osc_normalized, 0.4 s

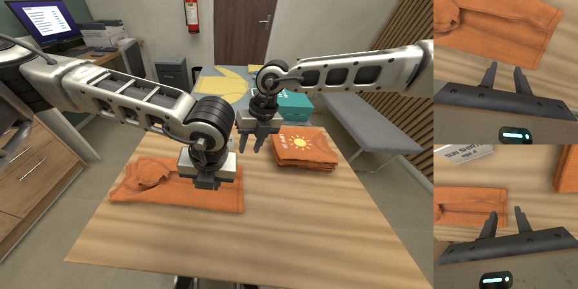R 424 -99 124, -7 9 -99, 12 -99 -10, 37. L 305 26 119, 10 8 -99, -7 -99 -8, 37. Base. Head 0 46. Camera 121 0 452, 70 0 -72, 0 -100 0

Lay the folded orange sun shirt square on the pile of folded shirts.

[0.022, 0.034, -0.143, 0.092, 0.088, -0.288, 0.32, -0.042, -0.391, -0.125, 0.095, -0.044, -0.006, 0.33, 0.000, 0.000, 0.000, 0.000, 0.000]
